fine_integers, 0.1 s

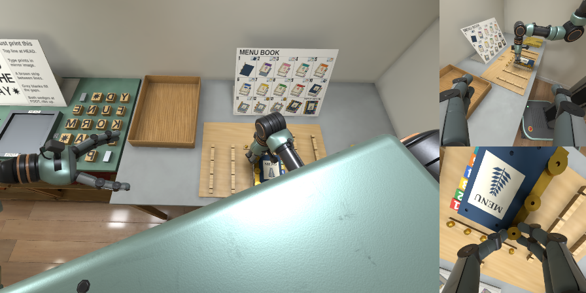R 349 -284 76, 0 0 -100, -15 99 0, 13, tips 0 -16 145, 12 16 146, -12 13 146. L 381 144 355, 0 -87 -50, -100 0 0, 126, tips 0 75 145, 12 -74 147, -12 -74 147. Base. Camera 109 -23 816, 41 -16 -90, -37 -93 0
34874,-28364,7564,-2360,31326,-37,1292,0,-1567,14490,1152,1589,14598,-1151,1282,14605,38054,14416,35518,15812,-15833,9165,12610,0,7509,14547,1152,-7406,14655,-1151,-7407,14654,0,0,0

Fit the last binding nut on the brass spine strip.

34839,-28380,7545,5291,30894,31,0,0,220,13687,1152,383,14178,-1151,-282,13935,38073,14417,35514,15813,-15838,9164,12610,0,7515,14544,1152,-7410,14652,-1152,-7409,14652,3,8,2
